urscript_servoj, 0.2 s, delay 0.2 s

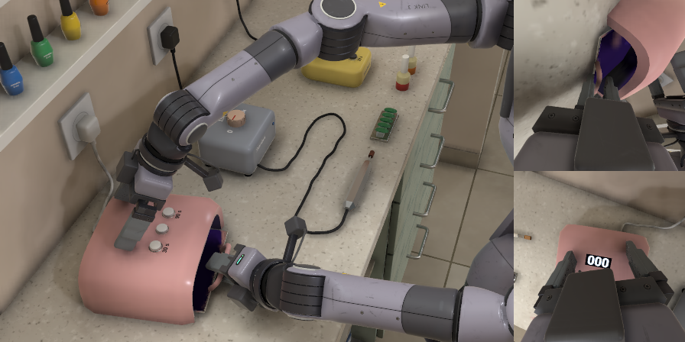R joints 95 19 -106 41 -96 59 -139, 717 -276 105, 51 -13 -85, -24 -97 0, 94. L joints 66 -14 -68 30 -81 35 -124, 601 -179 29, 30 -81 -51, 49 -32 81, 21. Torso joints 329. Camera 777 500 882, -25 -69 -68, -92 38 -5
servoj([1.6499, 0.3328, -1.8456, 0.7072, -1.6816, 1.0275, -2.4303]) # right
rq_move(0) # right
servoj([1.1539, -0.2380, -1.1784, 0.5230, -1.4063, 0.6172, -2.1634]) # left
rq_move(198) # left
set_torso([0.329])

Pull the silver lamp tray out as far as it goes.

servoj([1.6317, 0.3186, -1.8451, 0.6801, -1.6710, 1.0305, -2.4497]) # right
servoj([1.1554, -0.2471, -1.1714, 0.5043, -1.3999, 0.6207, -2.1791]) # left
rq_move(255) # left
